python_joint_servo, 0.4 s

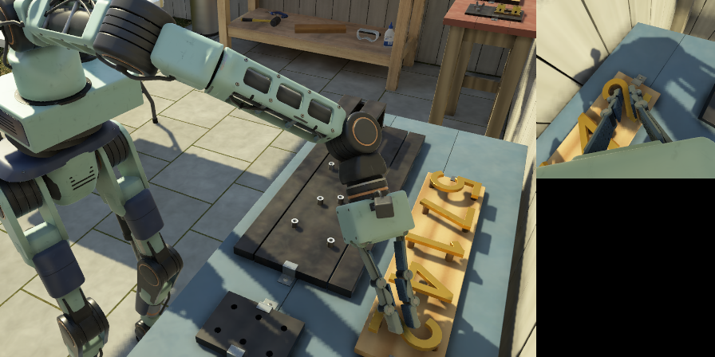R joints 9 77 48 63 72 -57 100, 812 55 42, 60 -35 -72, -51 -86 -1, 16. Torso joints 426. Base. Camera 940 -419 633, -51 62 -60, 78 63 0
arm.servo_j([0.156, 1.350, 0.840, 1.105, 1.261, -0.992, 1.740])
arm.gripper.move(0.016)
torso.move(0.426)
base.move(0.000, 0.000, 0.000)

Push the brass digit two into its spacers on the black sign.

arm.servo_j([0.176, 1.320, 0.883, 1.125, 1.269, -1.024, 1.711])
arm.gripper.move(0.000)
